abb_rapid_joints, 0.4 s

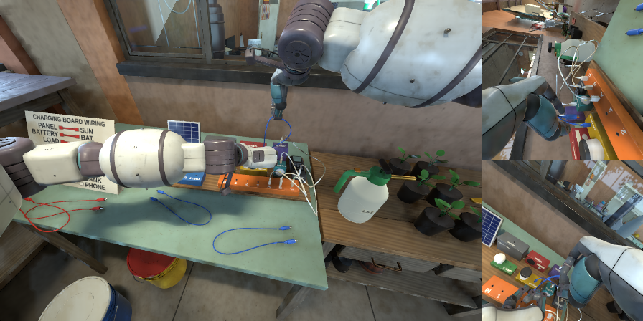R joints 127 36 -84 110 63 -87 73, 744 -28 328, 0 0 -100, 100 1 0, 0, tips 24 48 134, 28 64 136, 9 55 80. L joints 104 47 -89 122 21 -42 6, 736 4 158, 77 3 -63, -14 98 -12, 11, tips 21 -36 154, 23 -80 155, 9 -54 93. Torso joints 408. Base. Camera 229 11 587, 75 10 -66, 14 -99 0
T_ROB_R: MoveAbsJ [126.7,35.9,-83.6,110.3,63.5,-87.4,73.0], vmax, fine, tool0;
T_ROB_R: g_MoveTo 0.0;
T_ROB_R: Set_thumb [24.1,48.0,133.5];
T_ROB_R: Set_index [28.1,64.5,135.7];
T_ROB_R: Set_middle [8.7,55.3,79.9];
T_ROB_L: MoveAbsJ [103.9,46.5,-89.3,122.1,21.0,-41.9,5.9], vmax, fine, tool0;
T_ROB_L: g_MoveTo 11.4;
T_ROB_L: Set_thumb [21.2,-35.5,153.7];
T_ROB_L: Set_index [23.1,-80.3,154.9];
T_ROB_L: Set_middle [8.6,-54.3,92.9];
Set_torso [408.2];
Set_base [0.0,0.0,0.0];

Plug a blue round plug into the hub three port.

T_ROB_R: Set_thumb [24.8,52.7,131.1];
T_ROB_R: Set_index [28.8,60.6,133.6];
T_ROB_R: Set_middle [8.7,55.1,80.2];
T_ROB_L: MoveAbsJ [104.0,46.4,-89.2,122.1,21.1,-42.0,5.9], vmax, fine, tool0;
T_ROB_L: g_MoveTo 2.4;
T_ROB_L: Set_thumb [21.2,-42.5,153.7];
T_ROB_L: Set_index [23.2,-75.3,154.9];
T_ROB_L: Set_middle [8.6,-54.3,92.2];
Set_base [0.1,0.0,0.0];
